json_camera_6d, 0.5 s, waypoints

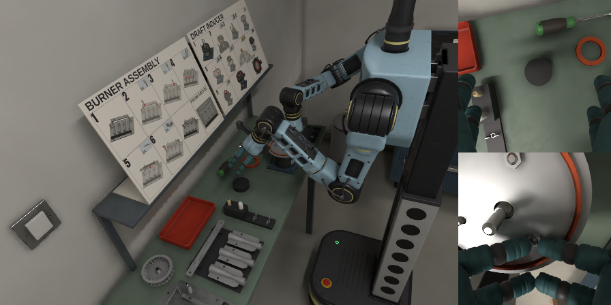R 275 -35 1267, 21 77 60, 16 -63 76, 4, tips 19 -10 109, 19 10 109, -19 8 107, -19 -7 108. L 62 18 1083, -26 51 82, 65 -54 54, 112, tips 19 66 131, 19 -66 131, -19 -66 131, -19 66 132. Base. Camera 876, -13 -78 -62
{"right": {"position": [0.275, -0.035, 1.267], "rotation": [-0.965, 0.057, 0.258, 0.165, -0.634, 0.756], "gripper": 0.004, "thumb": [0.019, -0.010, 0.109], "index": [0.019, 0.010, 0.109], "middle": [-0.019, 0.008, 0.107], "ring": [-0.019, -0.007, 0.108]}, "left": {"position": [0.062, 0.018, 1.083], "rotation": [-0.718, -0.671, 0.187, 0.646, -0.541, 0.539], "gripper": 0.112, "thumb": [0.019, 0.066, 0.131], "index": [0.019, -0.066, 0.131], "middle": [-0.019, -0.066, 0.131], "ring": [-0.019, 0.066, 0.132]}, "base": [0.000, 0.000, 0.000]}

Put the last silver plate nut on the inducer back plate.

{"right": {"position": [0.275, -0.040, 1.271], "rotation": [-0.970, 0.243, 0.026, -0.131, -0.607, 0.784], "gripper": 0.012, "thumb": [0.019, -0.013, 0.109], "index": [0.019, 0.014, 0.109], "middle": [-0.019, 0.013, 0.108], "ring": [-0.019, -0.013, 0.109]}, "left": {"position": [0.062, 0.018, 1.082], "rotation": [-0.717, -0.671, 0.187, 0.646, -0.540, 0.539], "gripper": 0.112, "thumb": [0.019, 0.066, 0.131], "index": [0.019, -0.066, 0.131], "middle": [-0.019, -0.066, 0.131], "ring": [-0.019, 0.066, 0.131]}, "base": [0.000, 0.000, 0.000]}
